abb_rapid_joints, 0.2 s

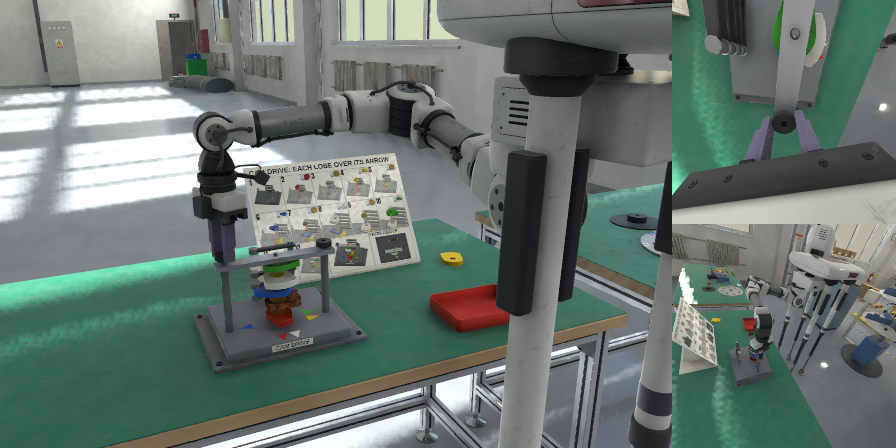R joints 15 105 -94 93 -75 85 157, 700 285 1010, -1 1 -100, -99 -17 0, 30. Torso joints 682. Base. Camera -263 643 1383, 81 -51 -30, -54 -84 -2
MoveAbsJ [15.5,105.0,-93.8,93.3,-74.8,85.1,157.0], vmax, fine, tool0;
g_MoveTo 30.2;
Set_torso [681.7];
Set_base [0.0,0.0,0.0];

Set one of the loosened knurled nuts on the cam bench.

MoveAbsJ [15.3,103.4,-92.4,92.8,-76.1,86.8,132.2], vmax, fine, tool0;
g_MoveTo 14.6;
Set_base [-0.1,-0.1,0.0];
